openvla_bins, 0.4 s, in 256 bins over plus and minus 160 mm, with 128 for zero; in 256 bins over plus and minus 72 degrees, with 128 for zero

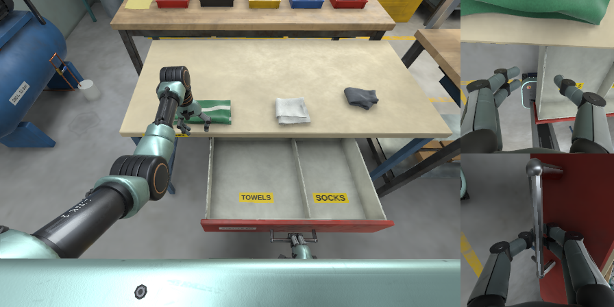R 236 325 778, 0 -17 98, 1 -98 -17, 0, tips 0 -4 143, 12 3 144, -12 3 144. L -130 -94 802, 13 54 83, 99 -7 -11, 54, tips 0 36 145, 12 -35 146, -12 -35 147. Base. Head 0 58. Camera 1509, 0 -53 -85

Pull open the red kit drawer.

128 130 130 128 128 128 0 128 128 128 128 126 128 128 126 128 128 128 128 128 128 128 109 128 128 128 128 128 128 128 128 128 128 128 128 128 128
